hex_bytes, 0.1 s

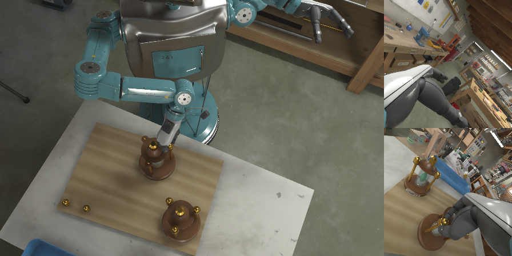R -71 1268 515, 0 100 0, -59 0 -81, 9, tips 16 29 124, 16 62 125, 7 45 63. L 410 937 720, 37 15 -91, -89 -23 -40, 96, tips 15 12 123, 21 -106 124, 4 -106 125. Camera 1437, 0 91 42, 100 0 0

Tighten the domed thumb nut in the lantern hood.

80080080080D803818FFF800800800800800800800800800800800800800800800000800800800800800800800800800
